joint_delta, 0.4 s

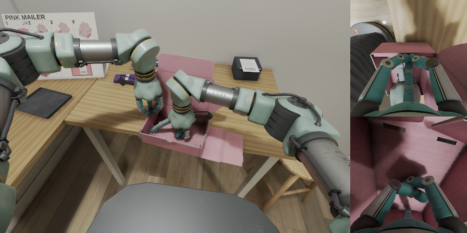R joints 75 5 -86 82 -142 112 67, 489 41 797, 0 -2 -100, -89 46 -1, 88, tips 0 29 101, -12 -7 121, -98 55 126. L joints 96 33 -100 97 -117 99 55, 516 159 887, 1 0 -100, 93 36 1, 0, tips 0 7 146, 5 -3 146, -7 -3 147. Torso joints 308. Base. Head 8 48. Camera 100 12 1341, 66 9 -75, 14 -99 0

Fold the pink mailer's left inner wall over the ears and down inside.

R503492489484500506491497t500499501i499500498m506502503 L480495495488495486500536t500474483i469519472m532517471 T499 B500500500
